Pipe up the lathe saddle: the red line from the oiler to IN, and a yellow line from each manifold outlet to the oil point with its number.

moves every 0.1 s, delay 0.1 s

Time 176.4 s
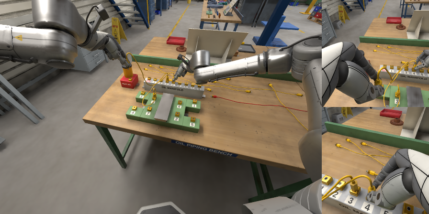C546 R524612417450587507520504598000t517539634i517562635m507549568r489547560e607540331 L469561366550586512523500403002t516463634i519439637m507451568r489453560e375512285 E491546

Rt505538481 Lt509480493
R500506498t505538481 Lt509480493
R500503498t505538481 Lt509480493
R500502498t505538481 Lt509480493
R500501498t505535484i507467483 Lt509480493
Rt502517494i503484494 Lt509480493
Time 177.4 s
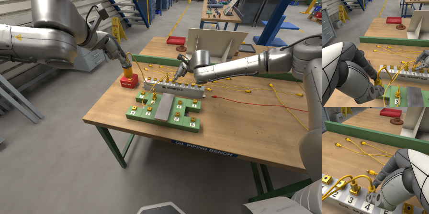C546 R524612416451587506520504598004t516536635i517564636m507549568r489547560e607539330 L469560365550586512523500403002t516463634i519439637m507451568r489453560e375512284 E491546

Rt500499500i500501500 Lt509480493
R501497498t499495500i499505500m500499502r500499502 Lt509480493
R503493498t499494500i499508500m500501504r500497506 Lt509480493
R507485497m500500505r500497507 Lt509480493
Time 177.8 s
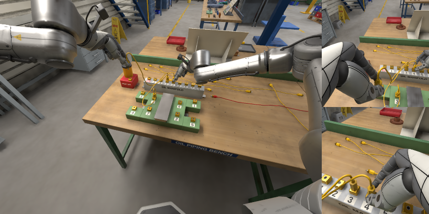C546 R524612416451587506520505598009t516533635i517567636m507548569r489546561e607539330 L469560365550586512523500403002t516463634i519439637m507451568r489453560e375512284 E491546

R512477496500499499500t500498500i500502500m500497506r500498507 Lt509480493
R517470494500499497500m499497505r500499505 Lt509480493
R519465489500499495500m499499505e507470488 Lt509480493
R521462485501499492500m499501504r500500502e508465484 Lt509480493
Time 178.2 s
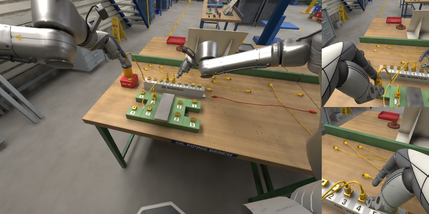C546 R530602414453588506519504598013t515530635i517571636m507546576r489543570e611532326 L469560365550586512522500403002t516463634i519439637m507451568r489453560e375512284 E491546

R522461481501498489500t500501500m500500503 Lt509480493
R524461478500497487500m500501502 L499504499t509480493
R526464476499497484500 L499512500t509480493
R526472476499496483500 L498524501t509480493e499513507
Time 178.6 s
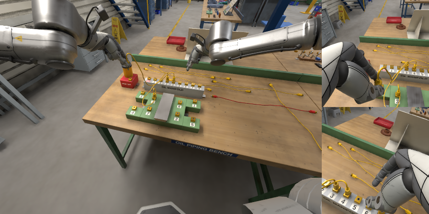C546 R541585406468594506517499599012t515531635i517571636m507547580r489543571e616518318 L469562365550586512523500403002t516463634i519439637m507451568r489453560e375512284 E491546

R525480477498496482500 L496535502t509480493e498520509
R525488477497497481500 L496543503t509480493e496528511
R524492477497497481500 L495549504t509480493e496534512
R525493478497496481500 L495551504t509480493
